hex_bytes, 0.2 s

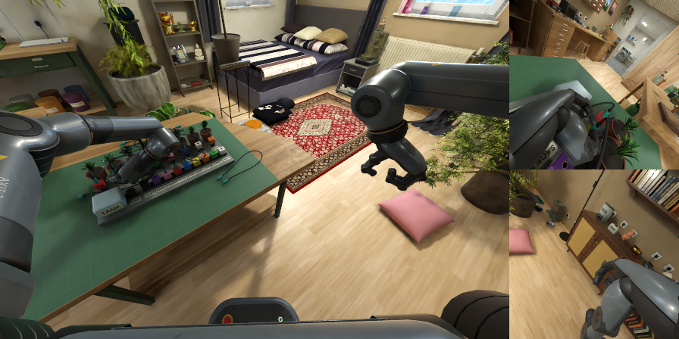R 328 335 271, 1 100 0, 84 -1 -55, 28, tips 17 16 107, 27 77 109, 6 44 74, -13 41 66. L -500 455 403, -90 40 19, 10 -24 96, 0, tips 16 -34 108, 25 -55 110, 6 -44 64, -14 -43 57. Base. Head -1 47. Camera 528, 0 74 68, 100 0 0

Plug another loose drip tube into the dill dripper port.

800800800800800800B50800800800800800800800800800800800800805810811800800800FFF8008008008008008008007F37F5800800800800800800800800
